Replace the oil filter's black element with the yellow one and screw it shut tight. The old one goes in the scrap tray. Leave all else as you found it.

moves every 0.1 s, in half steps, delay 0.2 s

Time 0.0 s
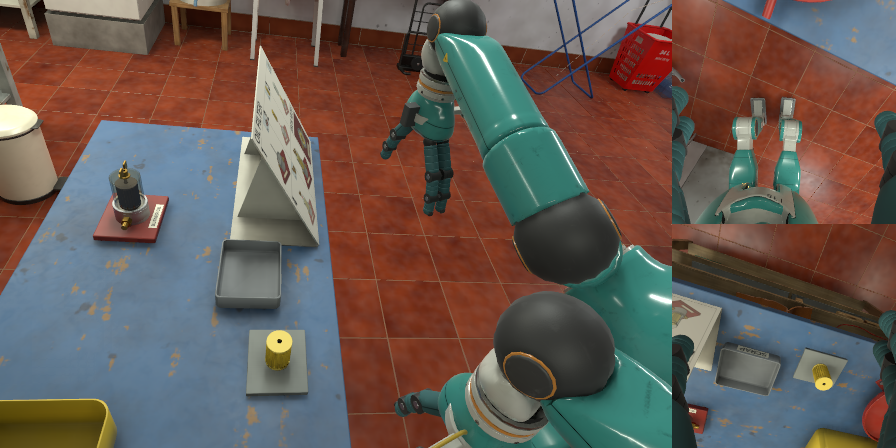C542 R547604400500600500545500411126t500425646i512574647m488574647e571569334 L548618296500600501455499589126t500575645i512426647m488426647e604580249

hold
B500499501
B499497504
B498494507
B497490511
B496486514
B495483518
B495481521
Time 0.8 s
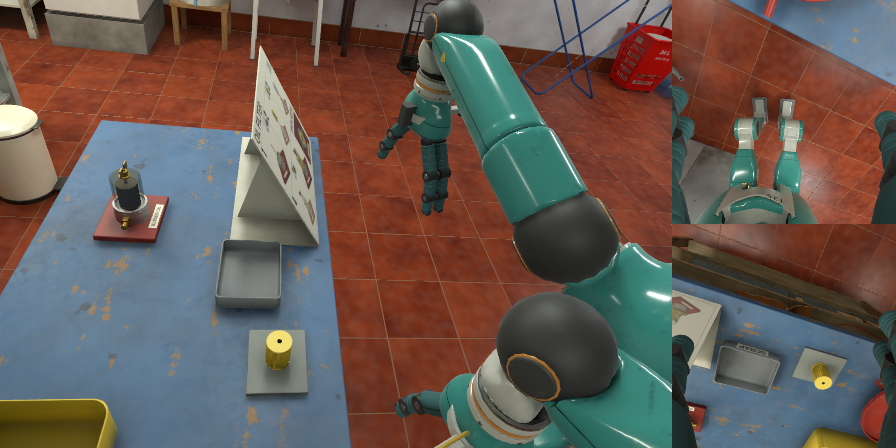C542 R546604400500600500547500412126t500425646i512574647m488574647e570569335 L549618296500600501453499588126t500575645i512426647m488426647e605580250

B494478524
B493475527
B492473530
B492471532
B492468534
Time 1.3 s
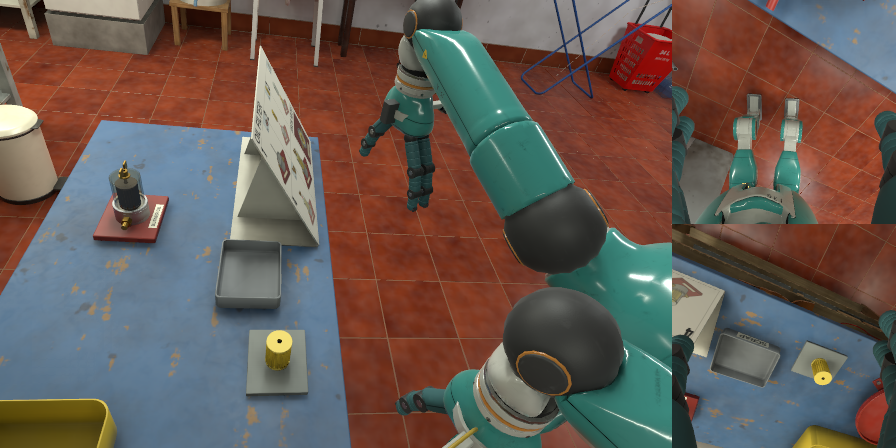C542 R539604401500600500554500416126t500425646i512574647m488574647e569569338 L551618297500600501446499584126t500575645i512426647m488426647e610580256

B491466536
B491465539
B490463540
B490462541
B490461542
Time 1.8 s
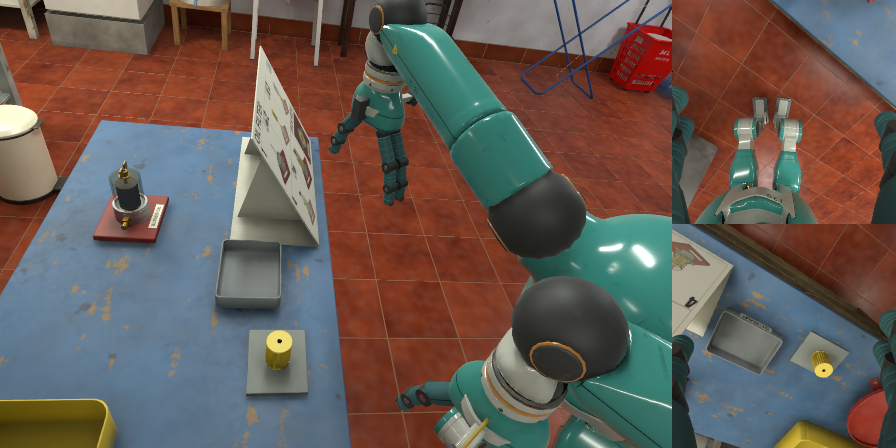C542 R527604402500600500565500424126t500425646i512574647m488574647e565569343 L553618300500600501435499576126t500575645i512426647m488426647e618580267

B490461543
B490461543
B490461543
B490460542
B490461542
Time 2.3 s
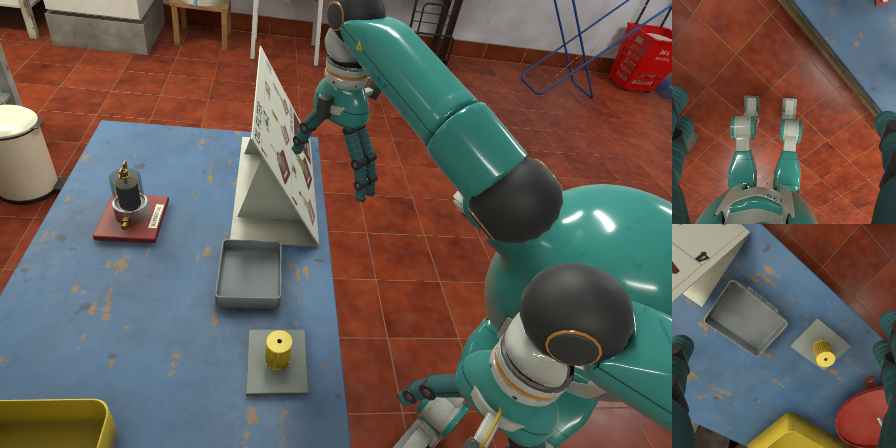C542 R514604400500600500576500436126t500425646i512574647m488574647e561569347 L555618304500600501424499564126t500575645i512426647m488426647e624580282

B490462541
B490463540
B490465539
B491466537
B492468535
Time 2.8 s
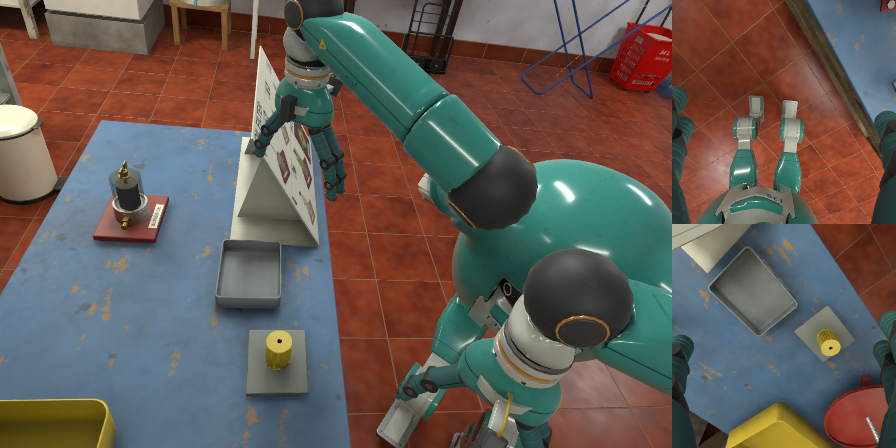C542 R501604396500600500586500448126t500425646i512574647m488574647e555569352 L557618308500600501414499552126t500575645i512426647m488426647e629580297

B492470532
B492473530
B493475527
B494478524
B495481521
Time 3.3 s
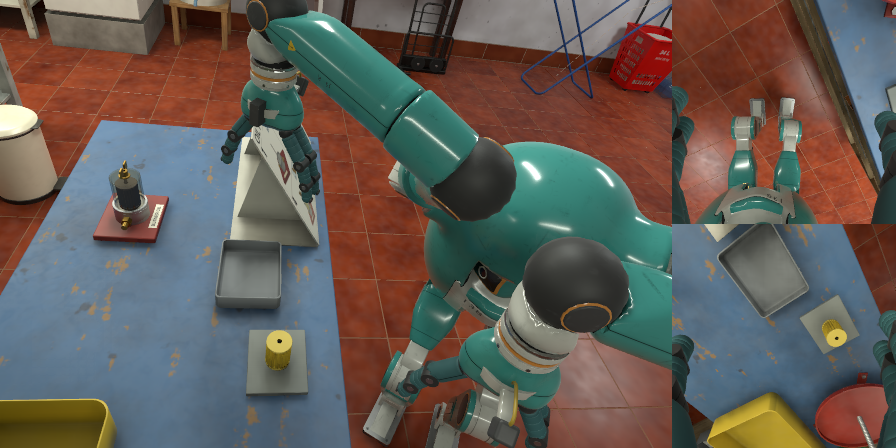C542 R491605391500600500592500460126t500425646i512574647m488574647e551569355 L558618311500600501408499540126t500575645i512426647m488426647e630580309

B495484518
B496486515
B497489512
B498493508
hold
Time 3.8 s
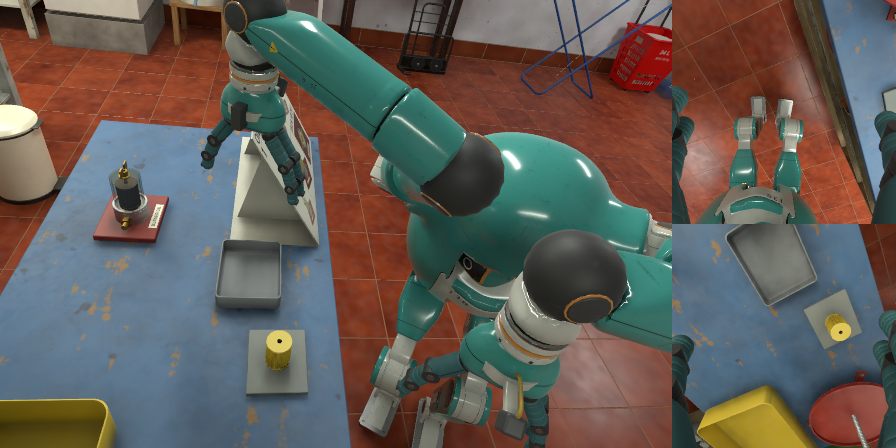C542 R485604388500600500594500467126t500425646i512574647m488574647e548569356 L558618313499600501406499533126t500575645i512426647m488426647e631580317

hold
hold
hold
hold
R478508515t500508500i500492500m500492500
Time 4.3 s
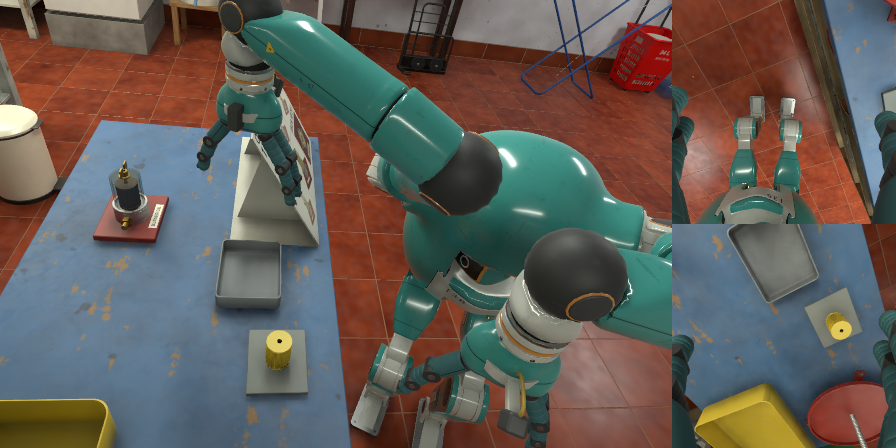C542 R485604387500600500595500468126t500425646i512574647m488574647e547569356 L559618313499600501405499532126t500575645i512426647m488426647e631580318

R453518532t500512500i500488500m500488500
R430528545t500511500i500489500m500489500
R417532552t500508499i500490499m500490499
R414532558t500507500i500489500m500489500
R413532559t500506500i500489500m500489500e412492538
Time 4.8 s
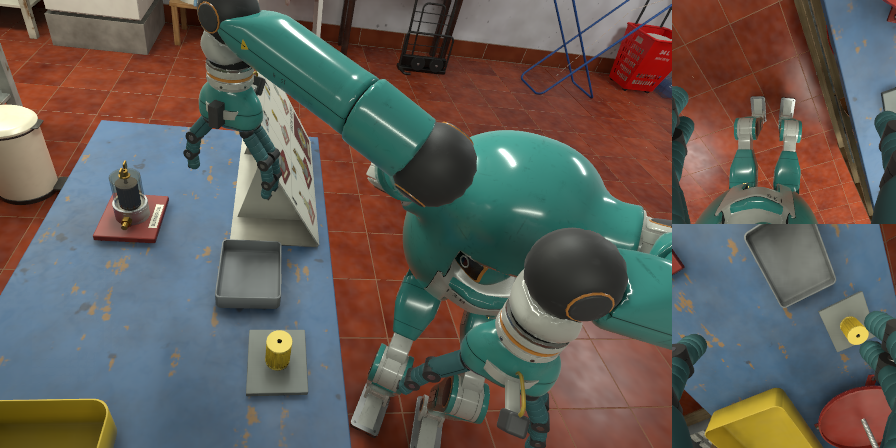C542 R475608393501600500595499468109t500436646i512562647m488562647e538568358 L558618313499600501405499532126t500575645i512426647m488426647e631580318

R413534559t500506500i500488500m500488500e413496542
R411534558t500507500i500489500m500489500e414502546
R411534558t500508500i500489500m500489500
R411534558t500508500i500488500m500488500
R411534558t500509500i500488500m500488500
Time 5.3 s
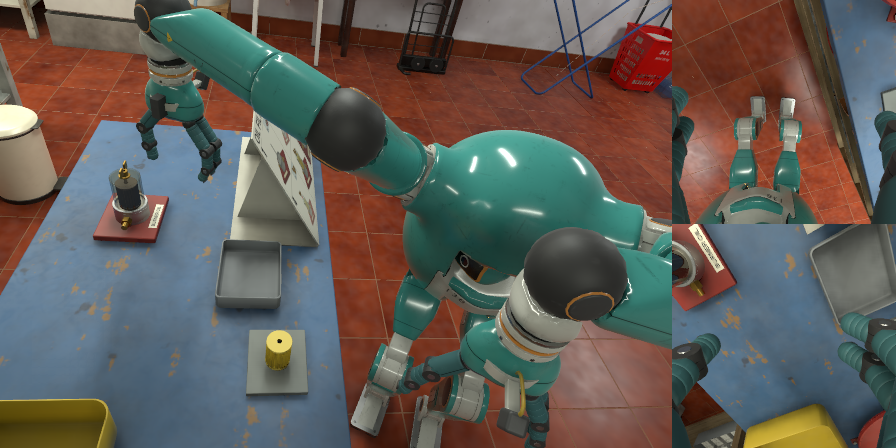C542 R451617409501600500595499468083t500446646i512546647m488546647e512567368 L558618313499600501405499532126t500575645i512426647m488426647e631580318

R414532558t500509500i500488500m500488500
R415532556t500509500i500495500m500495500
R420530552t500511500i500495500m500495500
R437524541t500512500
R458516526t500502499i500496499m500496499
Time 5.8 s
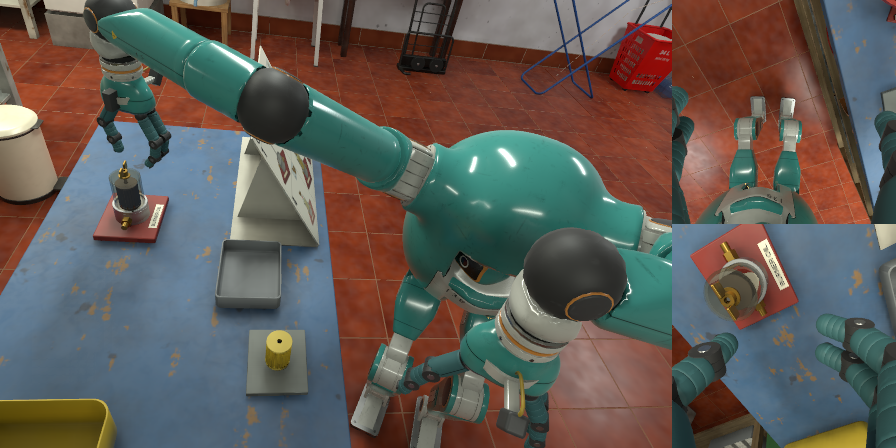C542 R427626424501600500595499468054t500459646i512530647m488530647e490572386 L558618313499600501405499532126t500575645i512426647m488426647e631580318

R480506514t500509498i500491498m500491498
Rt500503499i500498499m500498499
R500500500501500501500t500510498i500495499m500495499
Rt500500501i500504501m500504501
R500502497500502500500t500499501
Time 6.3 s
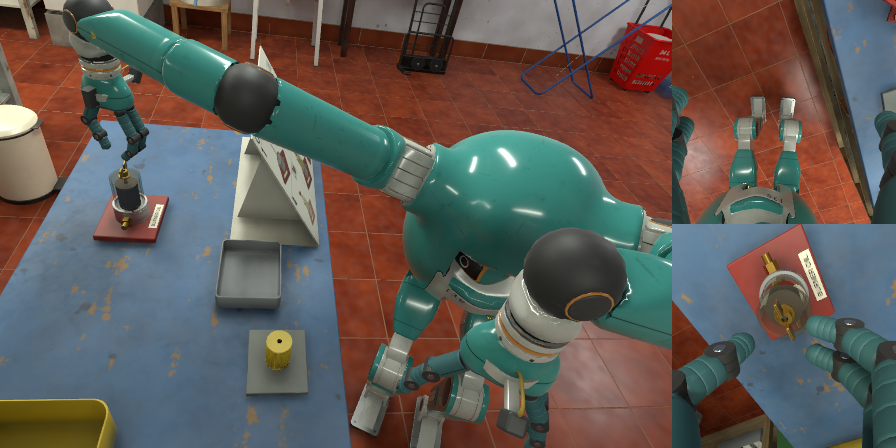C542 R417630431501600499595499468036t500470645i512523646m488523646e482577396 L558618313499600501405499532126t500575645i512426647m488426647e631580318

R503508486500512500500
R508516473500522500500
R512528466500526500500
R511536468500526500500
R505536479500516500500
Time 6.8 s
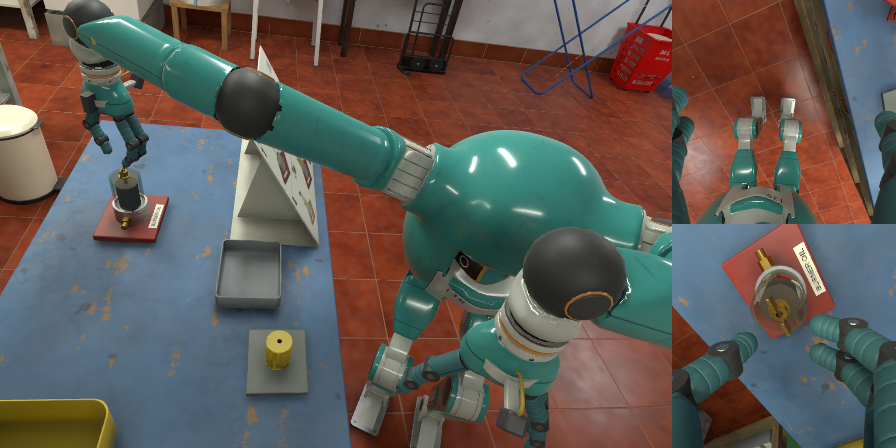C542 R418632428500600500592500460037t500472645i512526646m488526646e483577393 L558618313500600501405499532126t500575645i512426647m488426647e631580318

R503530492500506500500
R511516492
R520504486
R528498489500502500500
R535500499e520486481
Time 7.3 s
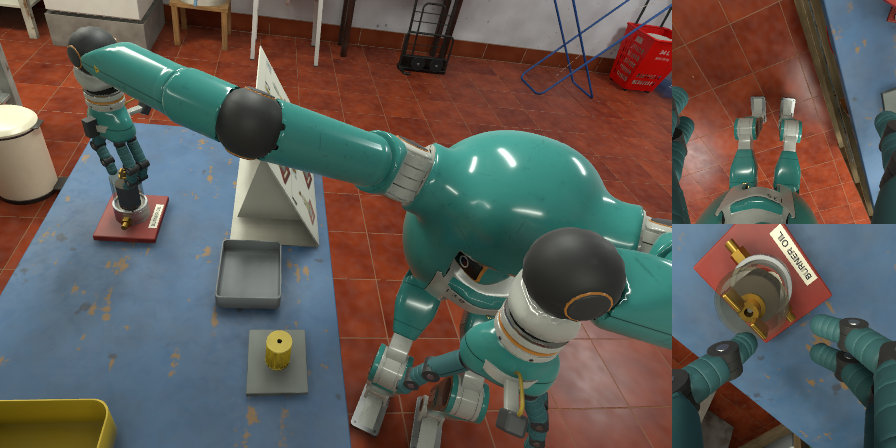C542 R420639423500600500586500449037t500472645i512526647m488526647e485580386 L558618313500600501405499532126t500575645i512426647m488426647e631580318

R534500515500502500500e516484490
R526500527t500503500
R511500534500504500500
R496500537t500502500
R481500532
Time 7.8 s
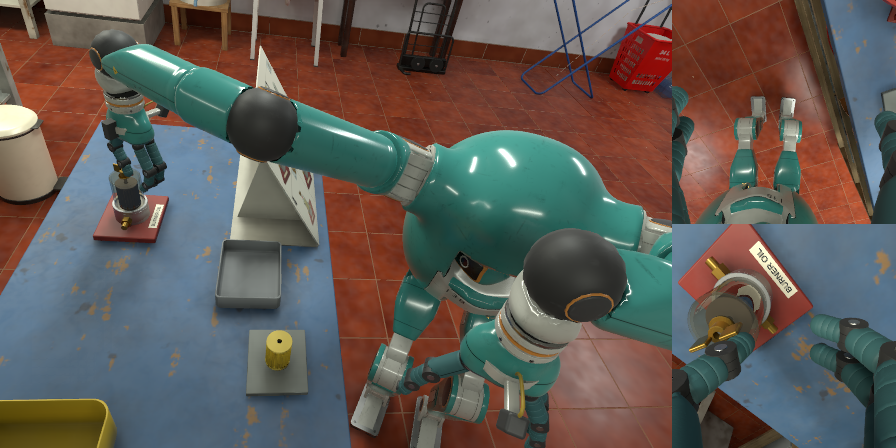C542 R428640423500600500585500448039t500470646i512526647m488526647e490577382 L558618313500600501405499532126t500575645i512426647m488426647e631580318

R470500523501502499500t500499500
R463500508501504499500t500497500
R462502492t500495500
R468502475499502501500t500493501
R477500464499502501500
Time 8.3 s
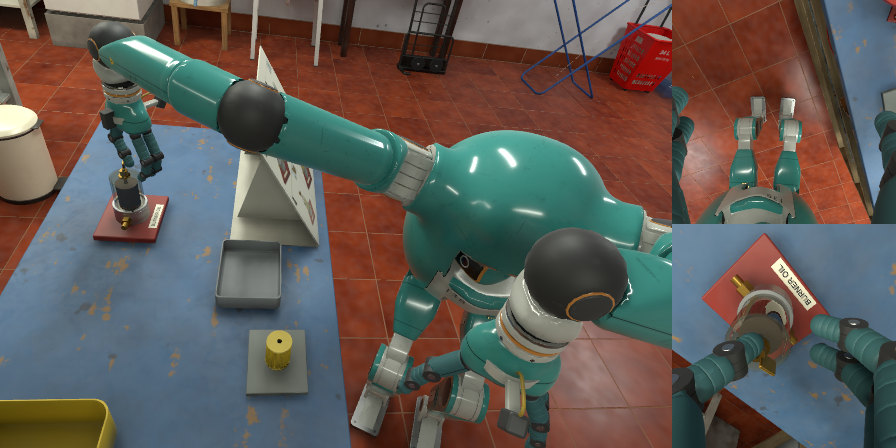C542 R425639431500600500584500446033t500477645i512526647m488526647e485579389 L558618313499600501405499532126t500575645i512426647m488426647e631580318

R492500457t500496501
R511500459500502500500
R525500471t500501500
R531498484t500503500
R534498501499502501500t500505499
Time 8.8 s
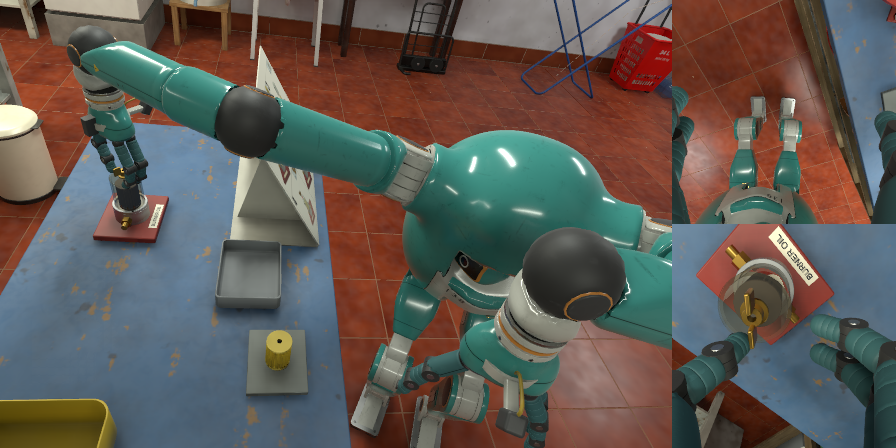C542 R420639423500600500582500443042t500467646i512526647m488526647e485580386 L558618313500600501405499532126t500575645i512426647m488426647e631580318

R532500516t500506499
R522500529t500506499
R509500536501502499500t500505499
R491500537501504499500t500503500
R477500531
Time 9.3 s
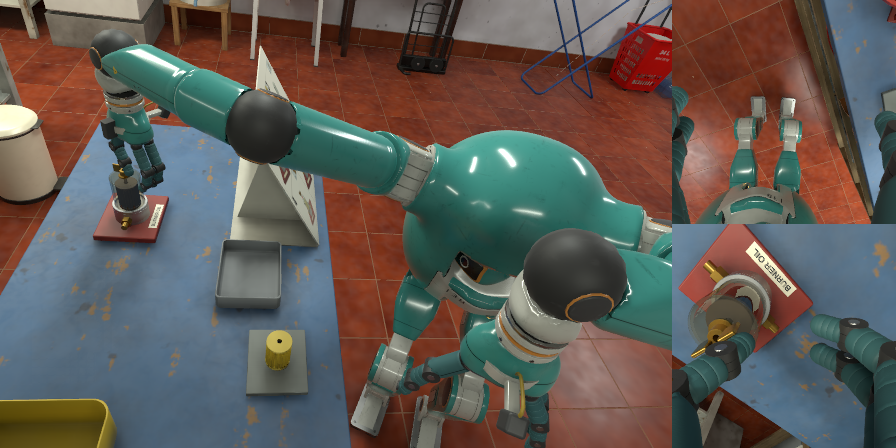C542 R428639424500600499582500443038t500472645i512526647m488526647e489578382 L558618313500600501405499532126t500575645i512426647m488426647e631580318

R469500519500504500500t500498501
R463502505t500495501
R463502488500502500500t500493501
R468502473500502500500t500492502
R482500461499502501500t500492502
